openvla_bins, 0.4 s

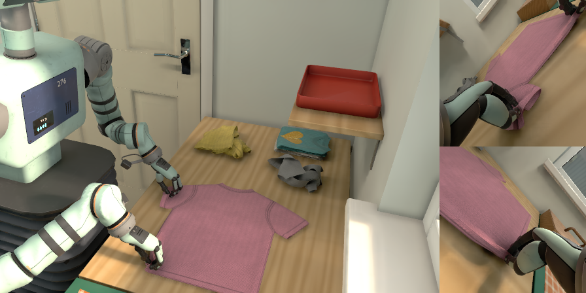R -171 283 897, -2 86 52, 95 18 -25, 0, tips 14 37 101, 17 49 103, 4 50 103. L -156 143 1129, -2 85 52, -95 -18 25, 0, tips 14 -38 100, 18 -49 104, 4 -48 103. Base. Camera 723, 2 -85 -52

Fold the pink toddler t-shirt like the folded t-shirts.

129 128 128 128 128 128 0 128 130 127 128 125 127 128 126 128 131 129 128 128 128 128 0 128 125 127 128 131 127 128 131 128 128 128 128
